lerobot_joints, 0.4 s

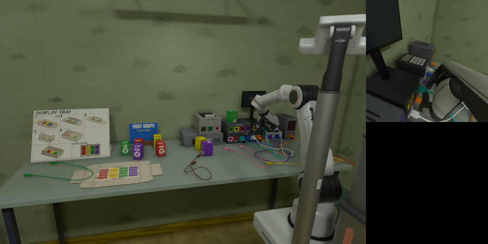R joints 6 22 88 -61 58 101, 760 -189 921, 45 2 -89, 1 -100 -1, 4, tips 27 49 155, 25 84 156, 9 64 89, -15 61 79, -31 60 72. Torso joints 344. Base. Camera -563 670 1391, 94 -21 -27, -21 -98 1
{"j1.pos": 6.1, "j2.pos": 21.8, "j3.pos": 87.8, "j4.pos": -61.1, "j5.pos": 58.5, "j6.pos": 100.6, "grip.pos": 3, "thumb_x.pos": 26.6, "thumb_y.pos": 48.7, "thumb_z.pos": 154.5, "index_x.pos": 25.4, "index_y.pos": 83.6, "index_z.pos": 156.1, "middle_x.pos": 9.3, "middle_y.pos": 63.6, "middle_z.pos": 89.4, "ring_x.pos": -14.8, "ring_y.pos": 61.1, "ring_z.pos": 79.4, "little_x.pos": -31.4, "little_y.pos": 60.0, "little_z.pos": 72.3, "t1.pos": 344.3, "forward.pos": 0.0, "left.pos": 0.0, "turn_left.pos": 0.0}

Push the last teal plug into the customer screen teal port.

{"j1.pos": 6.2, "j2.pos": 22.9, "j3.pos": 86.3, "j4.pos": -60.9, "j5.pos": 58.7, "j6.pos": 100.1, "grip.pos": 0, "thumb_x.pos": 28.9, "thumb_y.pos": 73.7, "thumb_z.pos": 140.5, "index_x.pos": 30.6, "index_y.pos": 60.8, "index_z.pos": 143.2, "middle_x.pos": 9.3, "middle_y.pos": 62.8, "middle_z.pos": 89.9, "ring_x.pos": -15.1, "ring_y.pos": 61.6, "ring_z.pos": 79.0, "little_x.pos": -30.7, "little_y.pos": 59.9, "little_z.pos": 72.3, "t1.pos": 344.3, "forward.pos": 0.3, "left.pos": 0.0, "turn_left.pos": 0.0}
